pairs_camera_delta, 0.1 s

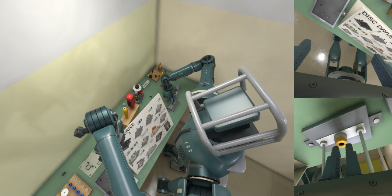R 208 29 1114, 37 80 48, 70 -58 42, 11. L -117 181 525, 1 60 80, 23 -78 58, 110. Base. Camera 958, -1 -60 -80

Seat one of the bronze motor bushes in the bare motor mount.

R: position x=+0 y=-5 z=-7 rotation rx=+0.2 ry=-0.3 rz=+0.1 | L: position x=+0 y=+0 z=-1
